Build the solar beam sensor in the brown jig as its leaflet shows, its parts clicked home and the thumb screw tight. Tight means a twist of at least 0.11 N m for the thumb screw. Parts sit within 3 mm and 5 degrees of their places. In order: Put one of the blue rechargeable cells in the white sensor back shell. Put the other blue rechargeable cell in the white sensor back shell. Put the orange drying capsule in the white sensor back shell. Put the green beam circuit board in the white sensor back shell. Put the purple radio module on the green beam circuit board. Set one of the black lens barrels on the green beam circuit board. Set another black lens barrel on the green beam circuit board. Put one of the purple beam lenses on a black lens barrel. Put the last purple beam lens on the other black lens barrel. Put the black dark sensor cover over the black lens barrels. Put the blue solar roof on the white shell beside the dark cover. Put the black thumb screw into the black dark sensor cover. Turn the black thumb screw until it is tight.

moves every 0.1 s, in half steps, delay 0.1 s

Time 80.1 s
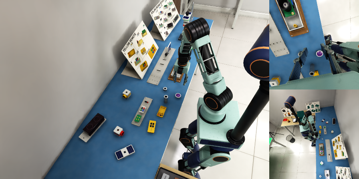C551 R558787488500600501590500457058e557642442

R486538433
R493542464
R497536486
R500520497499500501500
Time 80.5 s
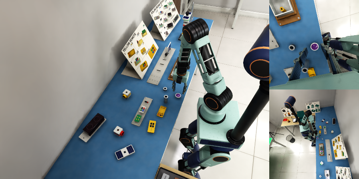C551 R556795478501600501590500457058e556644444

hold
R500500500
hold
hold
hold
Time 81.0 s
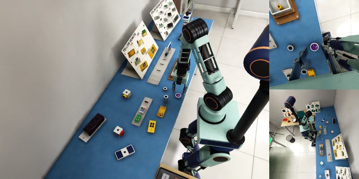C551 R556796478500600500591500458058e556644445

R498514496
R497526492
R497530492
R499526499499498501500
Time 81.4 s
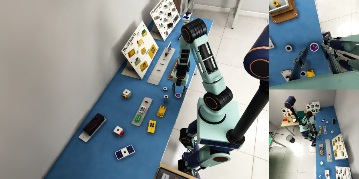C551 R556800477500600500591500457058e555647449

R500520500
R500514500
R499510499
hold
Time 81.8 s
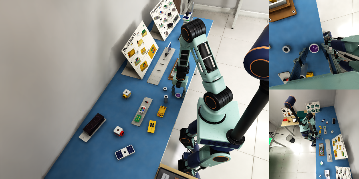C551 R556804477500600499591500458058e556649453

hold
R501500501501500501471
hold
hold
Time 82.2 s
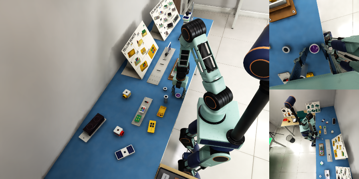C551 R556804477499600500591501458048e557649454

hold
hold
hold
hold
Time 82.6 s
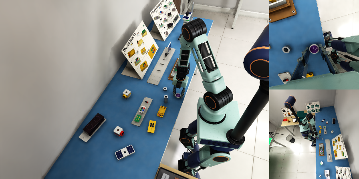C551 R556804477499600500591501458039e557649454

hold
R500492500
R500478500
R500446500
R502418510
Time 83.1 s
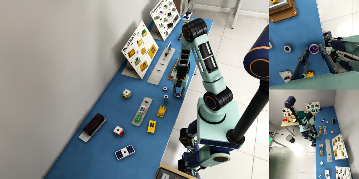C551 R556801477499600500591501458039e557648451

R506418544
R511438583
R515466611
R518488622
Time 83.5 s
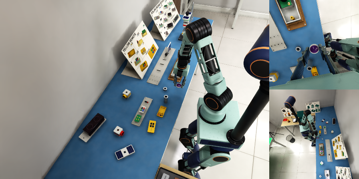C551 R558785493499600500591501458039e558642443

R518500625501500499500
R517502627
R516500625
R517500621
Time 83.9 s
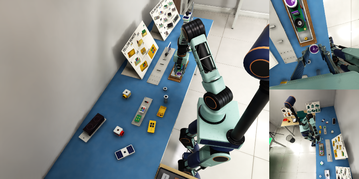C551 R562785520500600499591500458039e557653458

R515502608
R511504592
R509506565
R505508539
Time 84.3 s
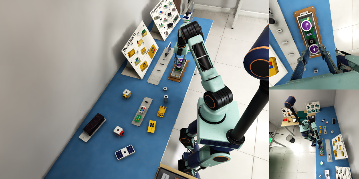C551 R565785540500600499591500458039e558664469

R502506518
R500502506
hold
hold
hold
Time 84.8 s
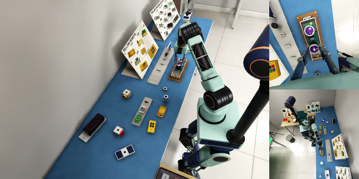C551 R565786542499600500591501458039e559665471

R500508500
R500514500499502499500
R501518501
R501516501
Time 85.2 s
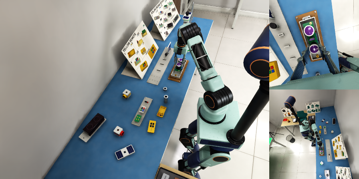C551 R566789543500600499591500458039e558667472

R500516500
R500514500
R500514500
R500514500
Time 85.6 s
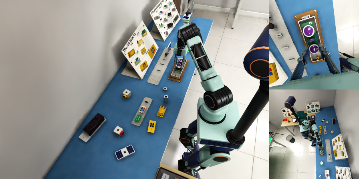C551 R566791543500600499590500457039e558669473

R499516499
R499520499
hold
hold
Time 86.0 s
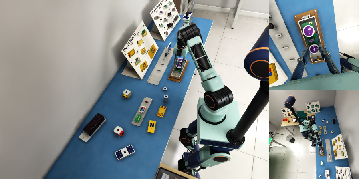C551 R566792543500600500590500457039e558669473

R500510500
R500502500500500500510
hold
hold
R500498497
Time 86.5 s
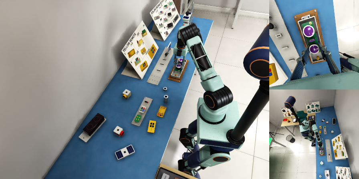C551 R566792543500600500590500457049e558669473

R499494499
R500480500
R497464497500500500523
R477462484
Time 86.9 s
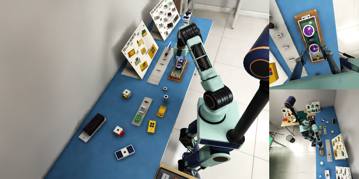C551 R566789542500600500590500457049e558666471

R456472471
R456490471
R471504482500502500500
R487508491
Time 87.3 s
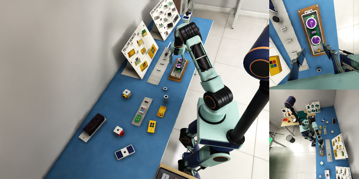C551 R558784537500600500590500457072e554663466

hold
hold
hold
B501499500
B510497500
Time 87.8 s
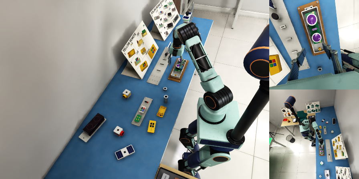C551 R557785537500600500590500457072e554663466

B523495500
B534492500
B534492500
B523494500
